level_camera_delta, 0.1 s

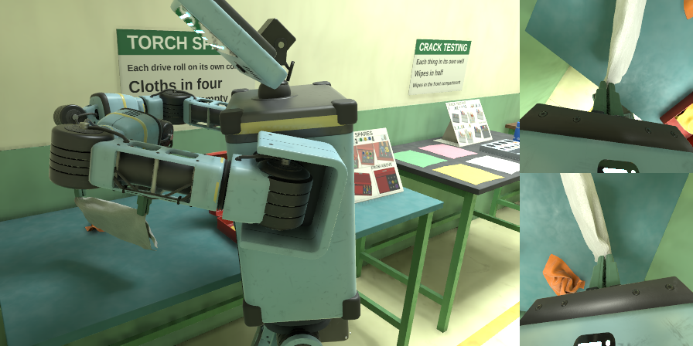R -486 444 1075, 9 98 -15, -48 -9 -87, 3. L -282 442 967, -19 98 1, 48 9 87, 2. Base. Camera 665, 1 32 95, 100 -4 0

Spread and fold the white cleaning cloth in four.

R503501504501500500501 L504500504501500499501 B500501500
